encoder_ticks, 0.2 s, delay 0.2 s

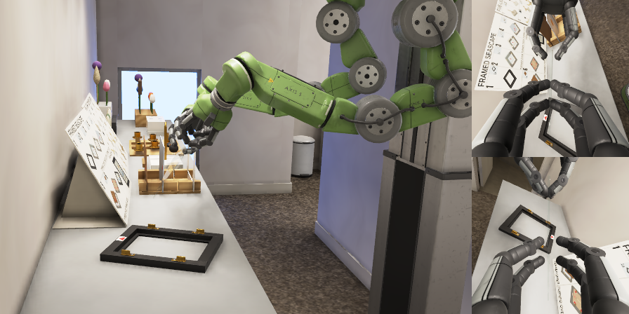R joints 32 -34 85 46 98 -114 6, 512 -211 221, 48 73 -49, 82 -17 54, 18, tips 18 -17 146, 18 17 147, -18 17 146, -18 -18 147. L joints -21 -30 85 57 58 -92 31, 508 -100 259, 32 -65 -69, -84 15 -52, 0, tips 18 6 146, 18 -7 146, -18 -6 146, -18 6 145. Torso joints 773. Base. Camera 748 1174 510, -26 -94 -23, -96 26 4
2415,1663,3019,2570,3164,755,2116,18,18,-17,146,18,17,147,-18,17,146,-18,-18,147,1809,1712,3019,2696,2708,1000,2398,0,18,6,146,18,-7,146,-18,-6,146,-18,6,145,773,0,0,2048

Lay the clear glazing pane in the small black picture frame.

2483,1701,3038,2564,3237,597,2208,18,18,-17,147,18,17,147,-18,17,147,-18,-18,147,1836,1719,3045,2700,2760,913,2474,0,18,-16,132,18,26,124,-18,26,123,-18,-26,124,767,0,0,2048
